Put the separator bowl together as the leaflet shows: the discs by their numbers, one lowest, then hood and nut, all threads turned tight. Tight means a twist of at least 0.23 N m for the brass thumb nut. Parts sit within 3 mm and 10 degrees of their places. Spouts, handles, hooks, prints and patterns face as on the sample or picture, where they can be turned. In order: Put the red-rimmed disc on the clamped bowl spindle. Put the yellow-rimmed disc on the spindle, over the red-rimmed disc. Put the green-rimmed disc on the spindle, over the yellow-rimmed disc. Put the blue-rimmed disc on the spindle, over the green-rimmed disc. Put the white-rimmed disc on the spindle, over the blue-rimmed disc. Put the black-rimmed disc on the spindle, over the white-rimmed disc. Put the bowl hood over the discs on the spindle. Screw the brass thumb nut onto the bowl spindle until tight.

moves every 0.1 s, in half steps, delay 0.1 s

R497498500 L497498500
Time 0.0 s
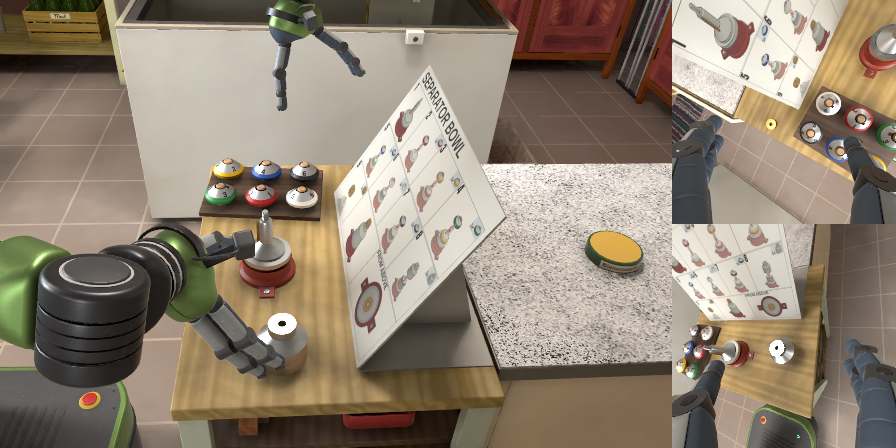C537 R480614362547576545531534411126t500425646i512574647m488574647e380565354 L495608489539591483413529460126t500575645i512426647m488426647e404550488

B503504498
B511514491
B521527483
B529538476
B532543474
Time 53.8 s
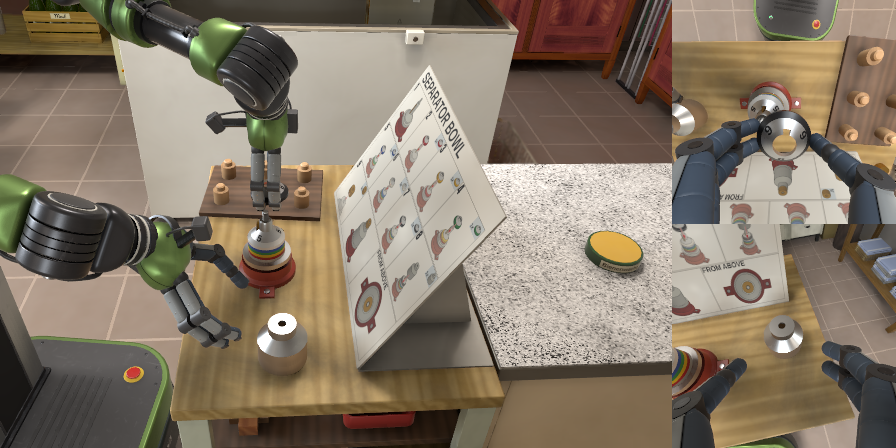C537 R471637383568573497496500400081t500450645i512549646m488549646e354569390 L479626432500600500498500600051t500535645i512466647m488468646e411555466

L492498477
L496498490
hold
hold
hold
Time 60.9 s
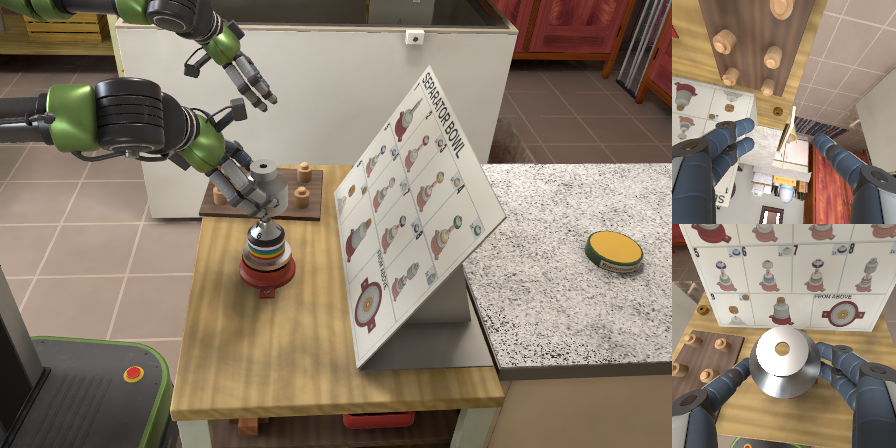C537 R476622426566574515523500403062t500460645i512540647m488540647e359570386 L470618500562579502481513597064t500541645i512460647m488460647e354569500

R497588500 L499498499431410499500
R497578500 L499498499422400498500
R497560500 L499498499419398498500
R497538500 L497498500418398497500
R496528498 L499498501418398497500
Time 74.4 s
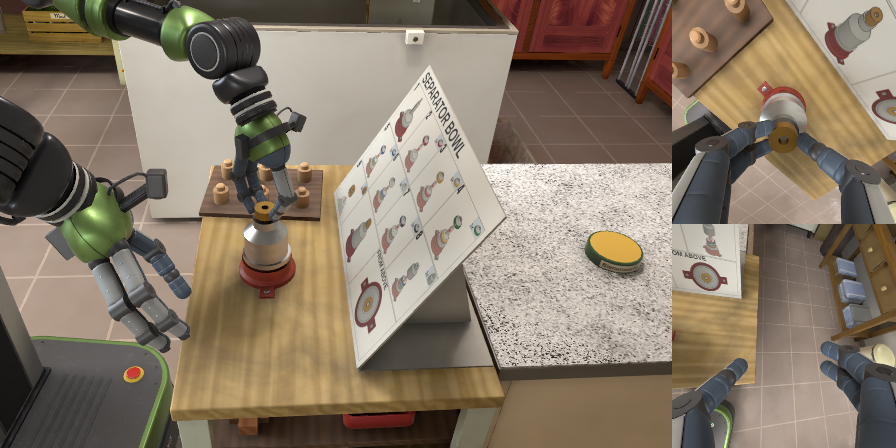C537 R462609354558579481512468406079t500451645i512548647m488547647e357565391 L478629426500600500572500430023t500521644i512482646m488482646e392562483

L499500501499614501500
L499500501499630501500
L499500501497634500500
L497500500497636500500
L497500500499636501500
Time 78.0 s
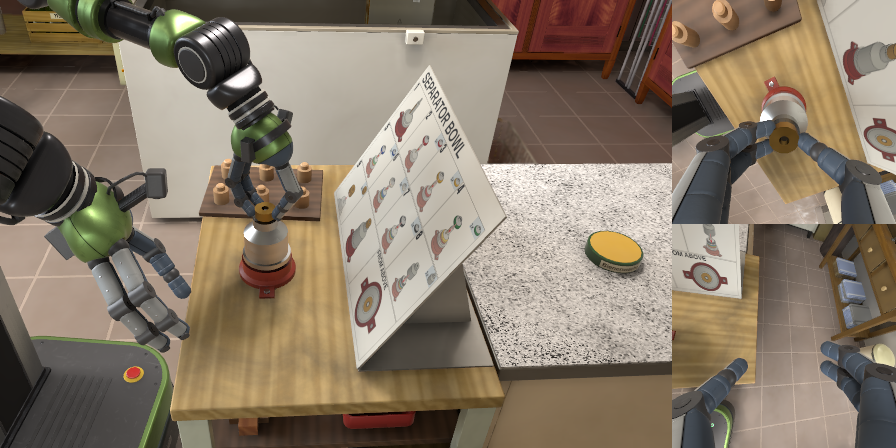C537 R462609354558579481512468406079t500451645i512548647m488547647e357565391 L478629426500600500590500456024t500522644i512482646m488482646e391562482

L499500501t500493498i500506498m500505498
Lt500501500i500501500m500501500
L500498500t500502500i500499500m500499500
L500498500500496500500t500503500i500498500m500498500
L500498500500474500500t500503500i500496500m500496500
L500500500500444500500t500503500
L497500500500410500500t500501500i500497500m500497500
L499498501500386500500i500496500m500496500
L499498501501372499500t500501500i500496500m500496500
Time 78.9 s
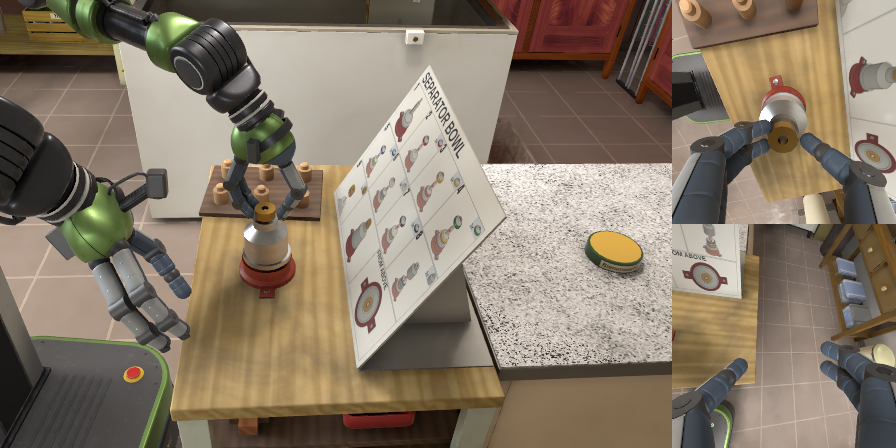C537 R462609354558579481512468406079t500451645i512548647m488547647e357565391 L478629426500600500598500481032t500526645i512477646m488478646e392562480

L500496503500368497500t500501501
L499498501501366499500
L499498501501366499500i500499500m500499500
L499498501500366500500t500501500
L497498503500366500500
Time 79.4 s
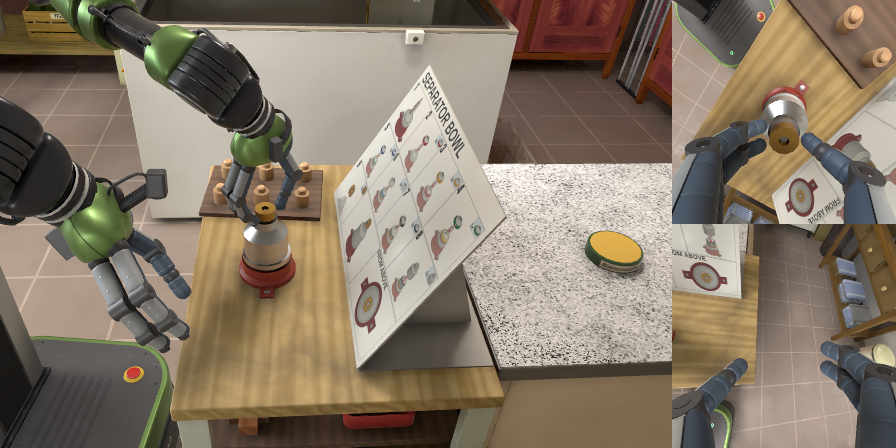C537 R462609354558579481512468406079t500451645i512548647m488547647e357565391 L477629426500600500572500569037t500527645i512474646m488474646e401556470

L497496503500366500500
L497496503501366501500
L497496503501368501500
L497498503501368501500
L497498503500368500500
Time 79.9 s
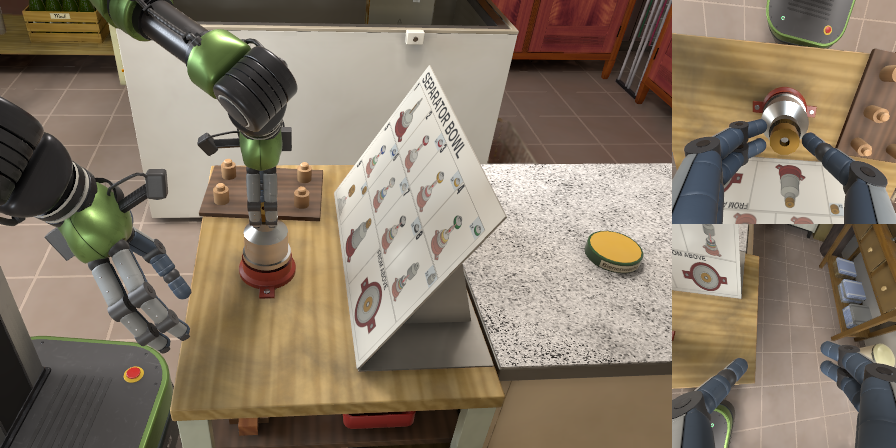C537 R462609354558579481512468406079t500451645i512548647m488547647e357565391 L477629426500600500482500598038t500528645i512473646m488474646e416545460

L497496503500366500500
L497496503500366500500
R497498503499500499500 L497496503499366501500
L497498503499366501500
L497500503499366501500
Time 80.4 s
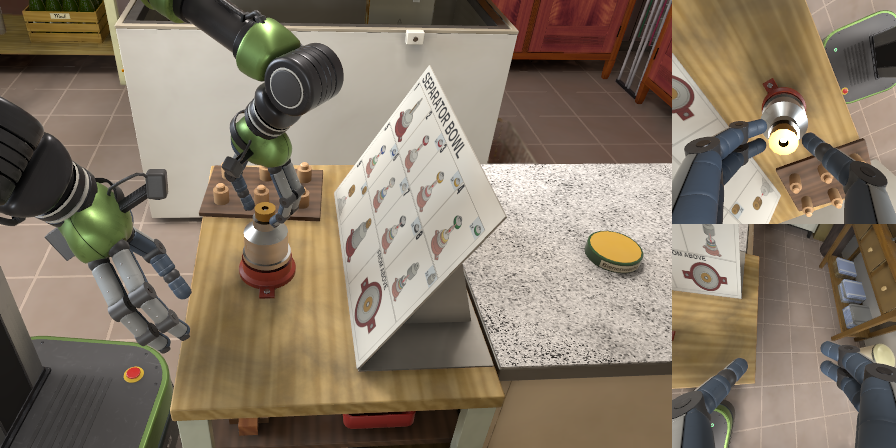C537 R462609354558579481512468406079t500451645i512548647m488547647e357565391 L477629426500600501408500540038t500528645i512473646m488474646e426538461

L499498501499368501500
L497498503499368501500
L497498500500368500500
L496498501500370500500
L496498501499386499500
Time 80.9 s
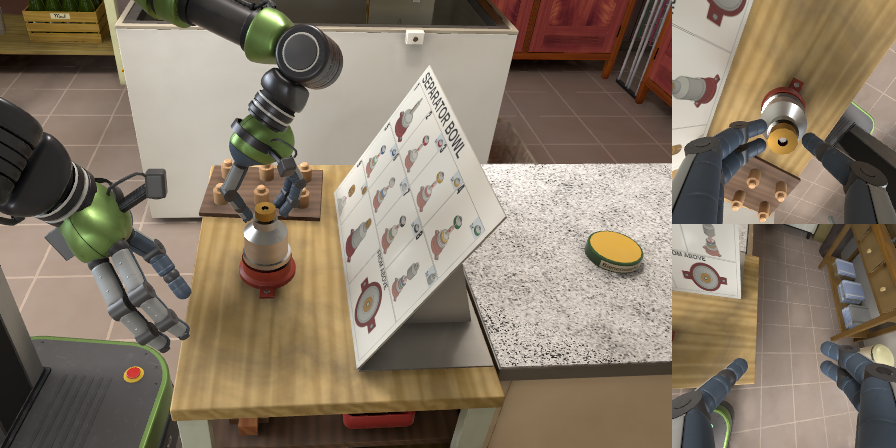C537 R462609354558579480512468406079t500451645i512548647m488547647e356565391 L477629426500600500416500446038t500528645i512473646m488474646e418549472

L497498503497408500500
L499498501497444500500
hold
L499500501500492500500
hold
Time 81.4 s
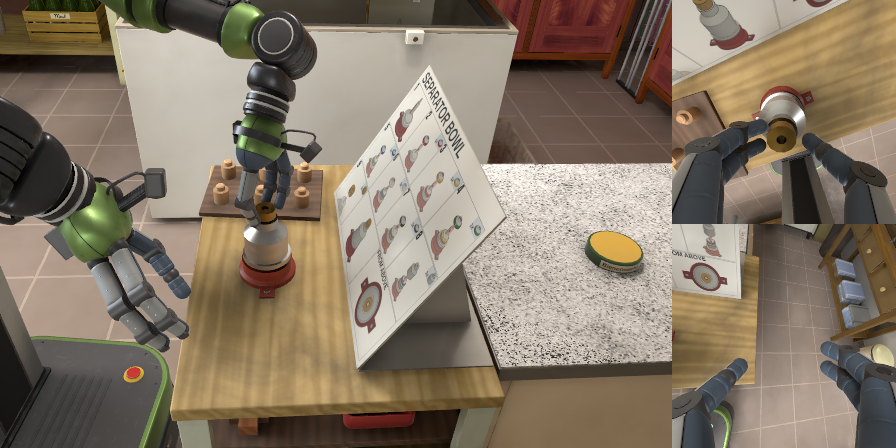C537 R462609354558579480512468406079t500451645i512548647m488547647e357565391 L477629425499600499462499408038t500528645i512473646m488474646e408556479

hold
L496498501500502500500t500496500i500504500m500503500
L496498501500504500500i500505500m500504500
L497498500500506500500t500495500
L499498501500510500500t500496500i500505500m500504500
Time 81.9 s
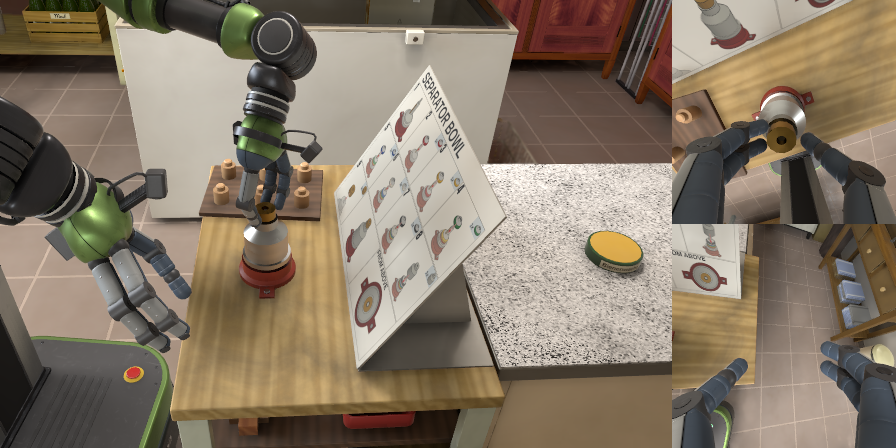C537 R462609354558579480512468406079t500451645i512548647m488547647e357565391 L477629425499600500462499408033t500526645i512476646m488475646e408556479

L499498501499526499500t500496500i500500501m500504500
L499498501499548499500t500496500i500499500m500504500
L499500501500580500500t500496500m500499500
L499500501501608499500t500498500i500503499m500501500
L499500501500626500500t500493497i500508498m500505498
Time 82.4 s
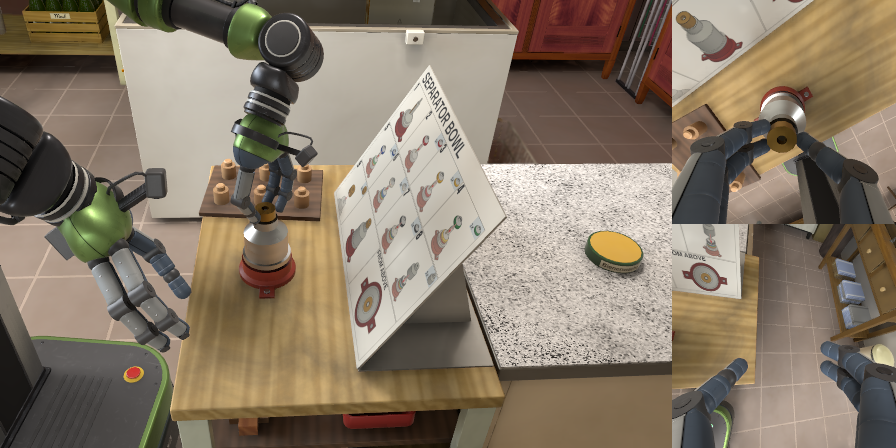C537 R462609354558579480512468406079t500451645i512548647m488547647e357565391 L477629426500600500440499420026t500521645i512477647m488479646e412553477

L499498501500632500500t500488495i500512497m500510497
L499498501501634501500t500486494i500512496m500512496
L499498501501634501500i500511497m500511497
L499496501501636501500i500510497
L499496501501636501500
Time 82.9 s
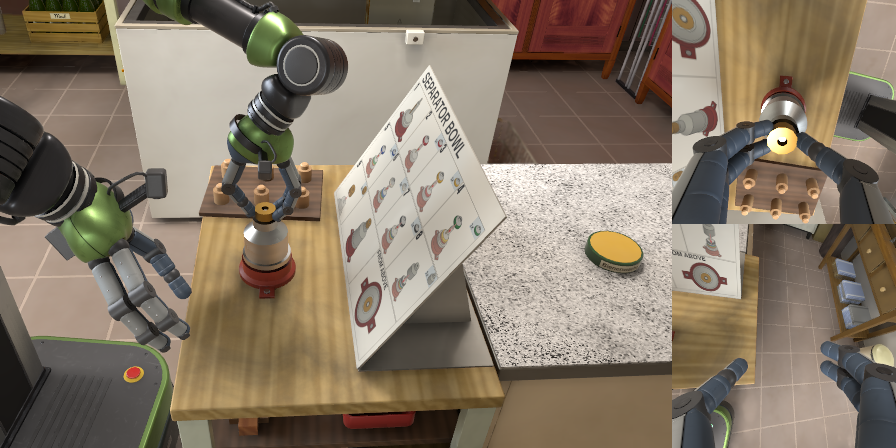C537 R462609354558579480512468406079t500451645i512548647m488547647e357565391 L477629426500600500400500501023t500520645i512480646m488481646e425541466

L499496501500636500500
L499496501500636500500
L499496501501636499500
L499496501501636499500
L500498500501634499500
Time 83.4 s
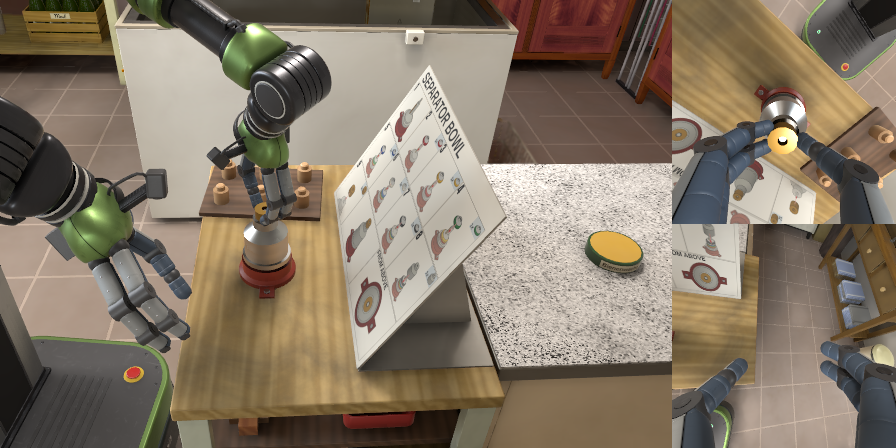C537 R462609354558579480512468406079t500451645i512548647m488547647e357565391 L477629426500600500446500584023t500521645i512481646m488481646e422540459

L499498499501634499500
L499498499501636499500
L499498499500636497500
L499496499500636497500
L499496499500636497500
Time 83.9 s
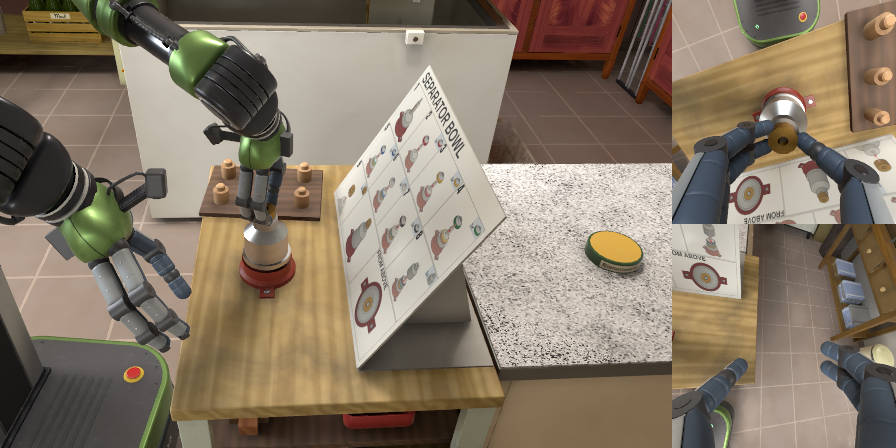C537 R462609354558579480512468406079t500451645i512548647m488547647e357565391 L478630426499600500540500592023t500521645i512481646m488481646e407552465

L499498499500636497500
L499498499499636499500
L497498500499636499500
L497498500497632497500
L499496499497616497500
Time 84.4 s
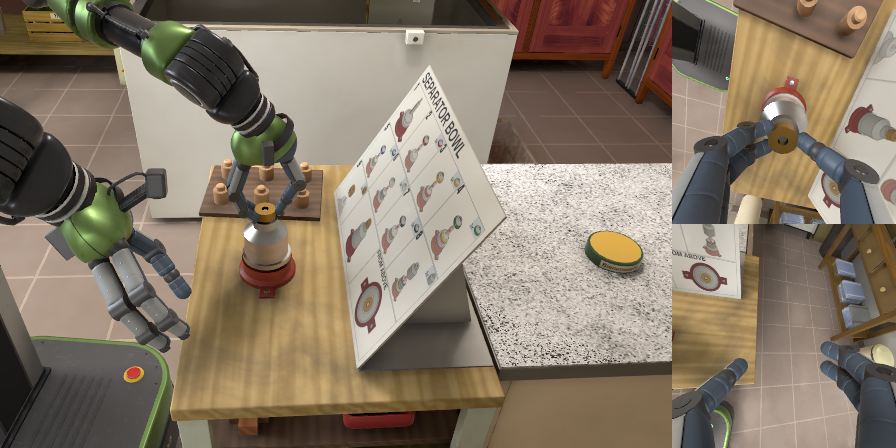C537 R462609354558579480512468406079t500451645i512548647m488547647e357565391 L478630426499600501599501517023t500521645i512481646m488481646e395560477

L499496499497592497500
L499496499497558497500
Lt500490497i500506498m500505498
hold
hold
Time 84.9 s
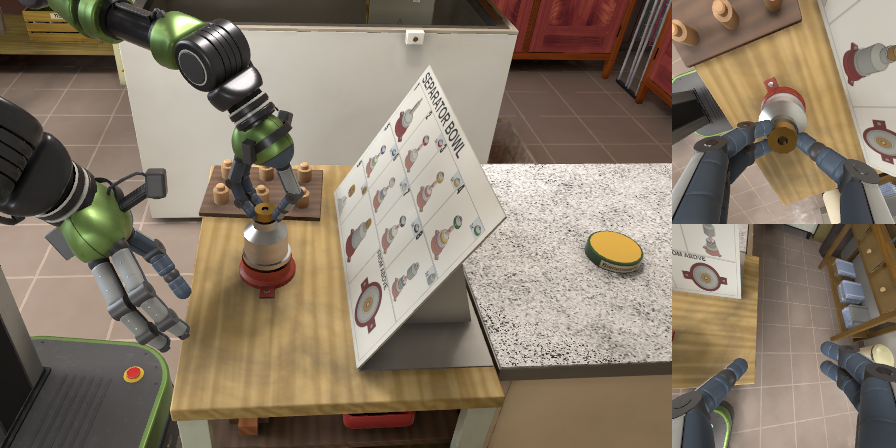C537 R462609354558579480512468406079t500451645i512548647m488547647e357565391 L478630426500600500590500457023t500521645i512480646m488481646e391562482

Lt500489497i500507498m500507498
Lt500492497i500506498m500506498
Lt500497499i500502499m500502499
L497498500500496500500t500501500i500499500m500499500
L497498500500484500500t500502500i500498500m500498500
L499498501500468500500t500503500i500497500m500497500
L497498503500436500500t500504500i500496500m500496500
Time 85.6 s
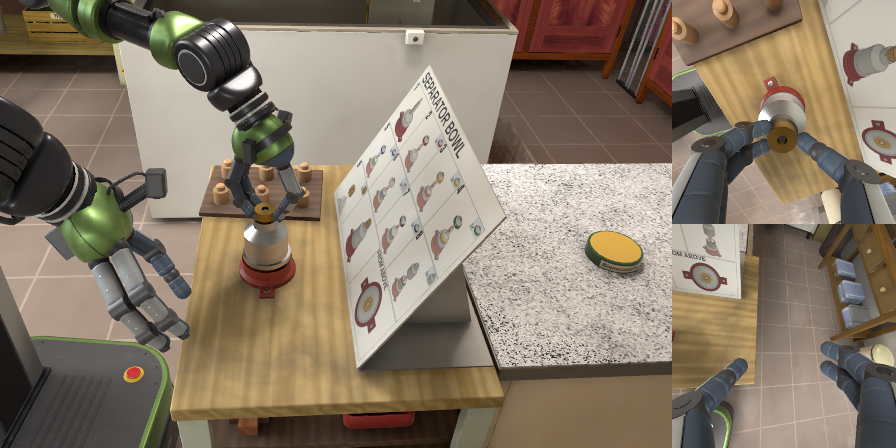C537 R462609354558579480512468406079t500451645i512548647m488547647e357565391 L478629426500600500592500461027t500522645i512478646m488478646e391562482

L497498503500406500500
L497498503500382500500t500503500i500497500m500497500
L499498501500370500500t500502500
L501498501501364499500t500502500m500498500
L501498501501362499500i500499500
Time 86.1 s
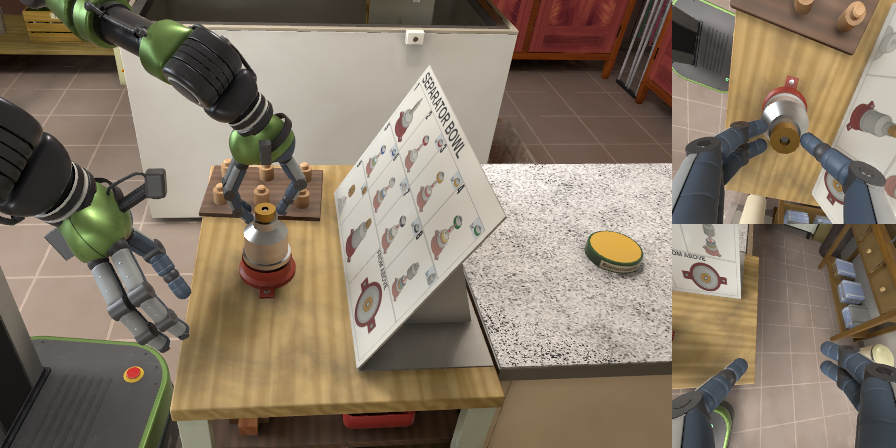C537 R462609354558579480512468406079t500451645i512548647m488547647e357565391 L477629426499600500595501533036t500527645i512474646m488474646e394560476

L499498501501362499500
L497498503501364499500
L497498503500364500500
L497496503500364500500
L497496503500362500500
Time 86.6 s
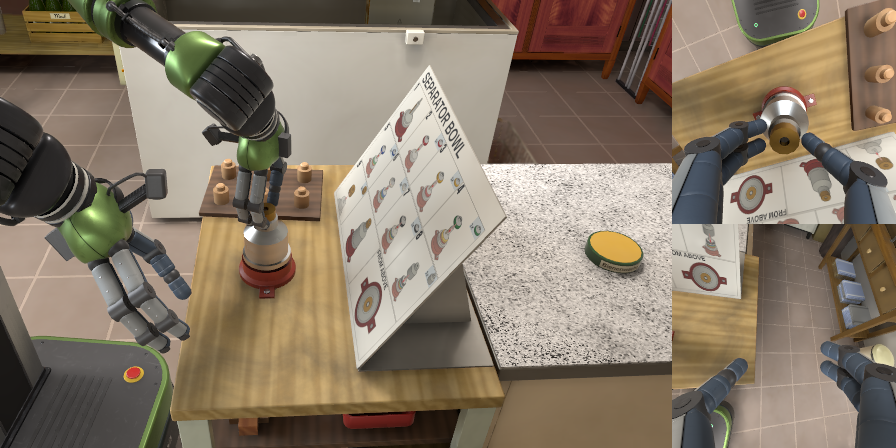C537 R462609354558579480512468406079t500451645i512548647m488547647e357565391 L477630426501600500523500597037t500528645i512473646m488473646e408551464

L497496503501364501500
L497498503501364501500
L497496503501364501500
L497496503500362500500
L497496503500362500500
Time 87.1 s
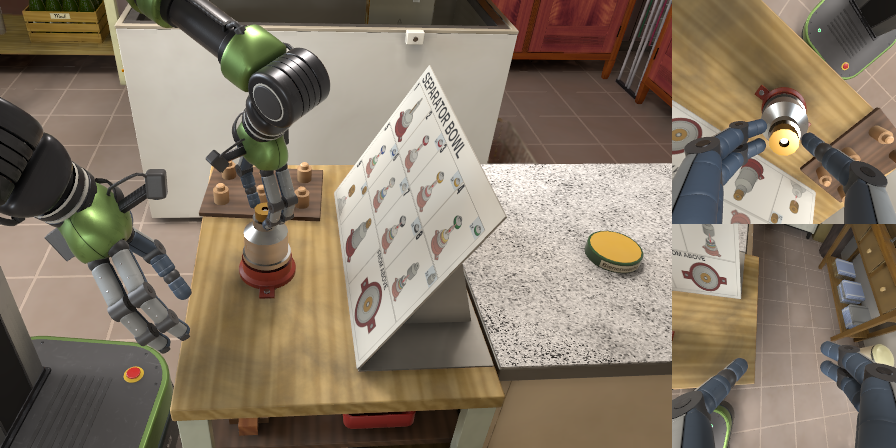C537 R462609354558579480512468406079t500451645i512548647m488547647e357565391 L477630426500600501430500571037t500528645i512473646m488473646e424538458

L497498503499364501500
R497498503 L497498503499364501500
L497498503497364500500
L496498501499362499500
L496498501499362499500
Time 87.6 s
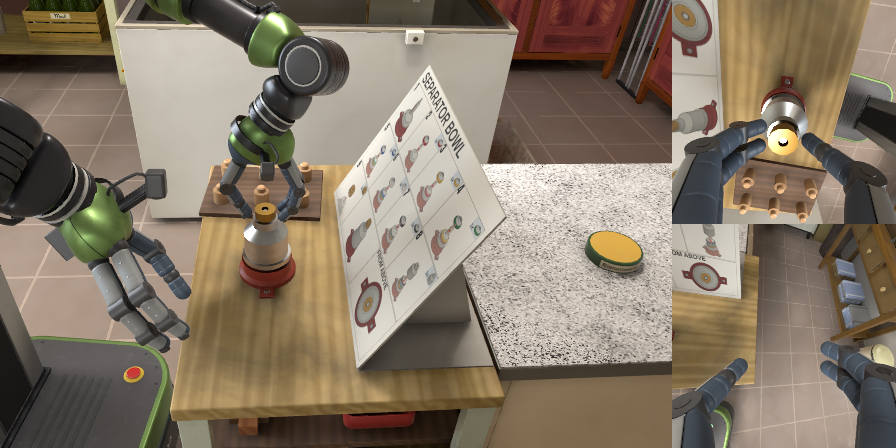C537 R462609354558579480512468406079t500451645i512548647m488547647e356565391 L477629426500600501402500479037t500528645i512473646m488473646e424542467

L496498501499364501500
L497498500499380501500
L499498501497402500500
L499498501497436500500
hold
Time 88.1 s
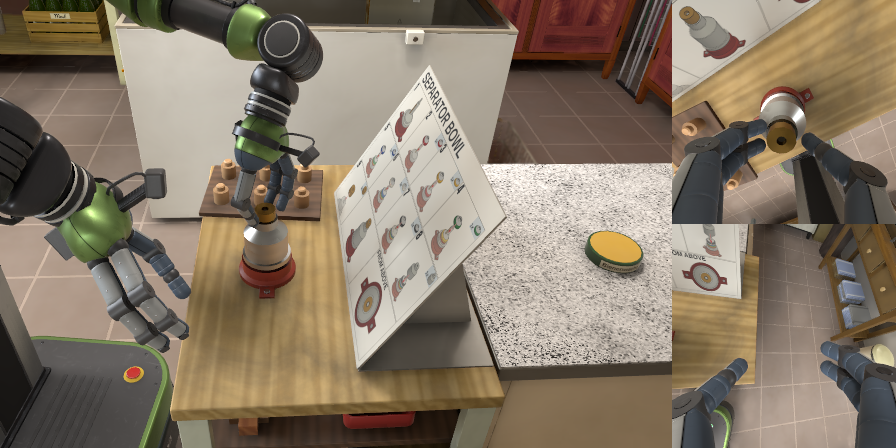C537 R462609354558579480512468406079t500451645i512548647m488547647e357565391 L477629425499600500454500411038t500528645i512473646m488473646e411554477

hold
hold
L499500501501500499500
hold
hold
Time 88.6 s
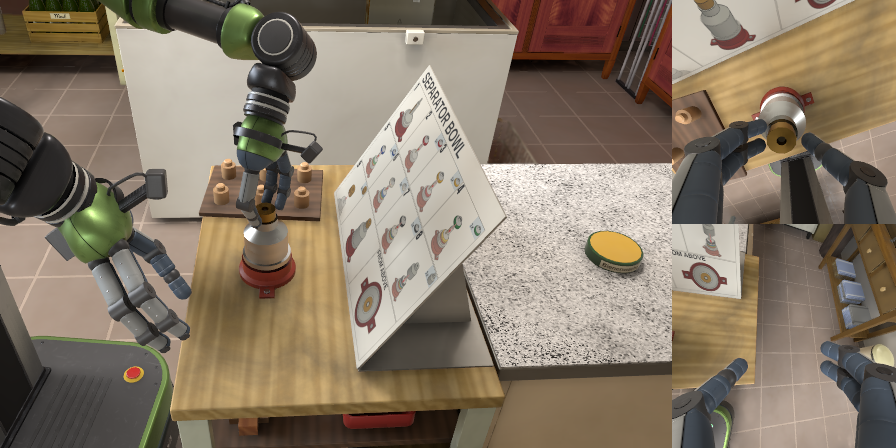C537 R462609354558579480512468406079t500451645i512548647m488547647e357565391 L477629425500600500462499407038t500528645i512473646m488473646e408556479

L496498501500502500500t500499500i500502500m500501500
Lt500496500i500505500m500504500
L499498501500506500500
L499498501500510500500t500496500i500505500
L499498501500526500500t500496500i500505500m500504500
L499498501500546500500t500496501i500505500m500504501
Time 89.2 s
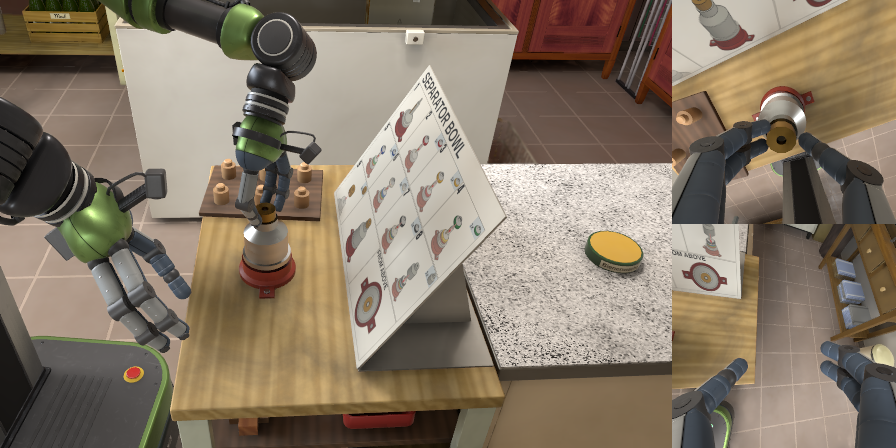C537 R462609354558579480512468406079t500451645i512548647m488547647e357565391 L477629425500600500460500408030t500524645i512477647m488477646e408556478

L499500501500580500500t500496501i500500499
L499500501500608500500t500501500i500502499m500499500
L499500501500626500500t500495497i500506498m500503498
L497500503500632500500t500489495i500510497m500507497
L496498501501634501500t500485495i500512497m500510497
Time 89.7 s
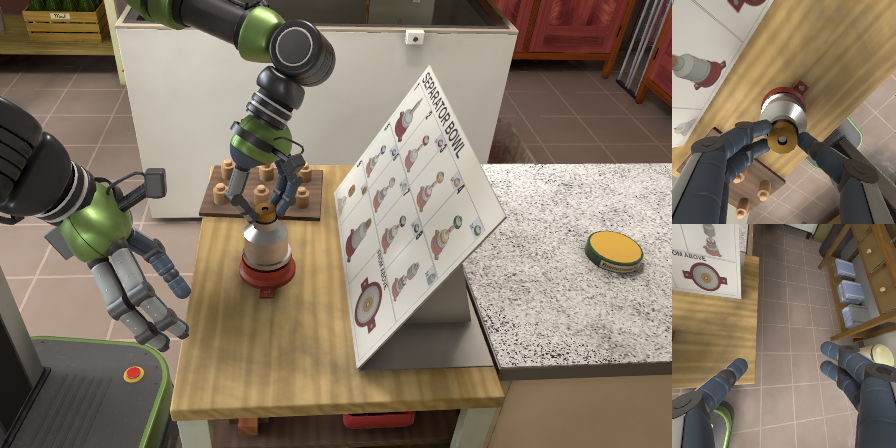C537 R462609354558579480512468406079t500451645i512548647m488547647e357565391 L477630426500600500416500446026t500522645i512479646m488479646e418549473

L496496501501636501500t500486495
L497496503501636501500
L499496501501636501500
L499496501501634501500
L499496501501634501500
